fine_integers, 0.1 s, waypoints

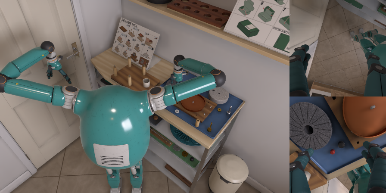R 331 -373 99, -1 0 -100, -94 -34 1, 115, tips 0 -67 145, 12 66 147, -12 66 147. L 251 378 239, 0 -1 -100, -35 -94 1, 126, tips 0 75 145, 12 -74 147, -12 -74 147. Base. Camera -797 -186 1198, 69 2 -73, 2 -100 0
33058,-37289,9927,25678,-17988,-131,11542,0,-6678,14540,1152,6585,14663,-1151,6564,14657,25144,37767,23892,30844,-5554,23,12610,0,7515,14544,1152,-7409,14653,-1151,-7409,14653,0,0,0

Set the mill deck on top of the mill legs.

31587,-40443,9650,25235,-18664,-252,11526,0,-6705,14510,1151,6480,14593,-1152,6468,14617,25146,37774,23858,30855,-5558,25,12610,0,7515,14544,1152,-7409,14653,-1151,-7409,14653,-86,-37,-3
